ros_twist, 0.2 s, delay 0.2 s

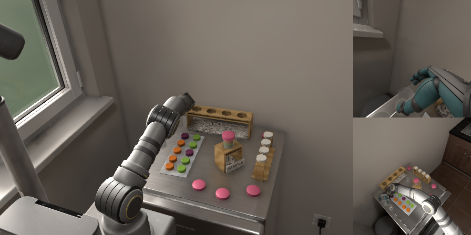R 644 154 83, -19 43 -88, 91 41 0, 57, tips 13 4 105, 18 74 105, 3 74 105. Base. Camera -424 -435 906, 75 37 -55, 39 -92 -8

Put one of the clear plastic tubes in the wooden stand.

twist: {linear: {x: -0.002, y: -0.002, z: -0.034}, angular: {x: 0.00, y: 0.00, z: 0.00}}
gripper: {position: 0.057}
thumb: {thumb_x: 0.000, thumb_y: 0.000, thumb_z: 0.000}
index: {index_x: 0.000, index_y: 0.000, index_z: 0.000}
middle: {middle_x: 0.000, middle_y: 0.000, middle_z: 0.000}
cmd_vel: {linear: {x: 0.000, y: 0.000}, angular: {z: 0.00}}
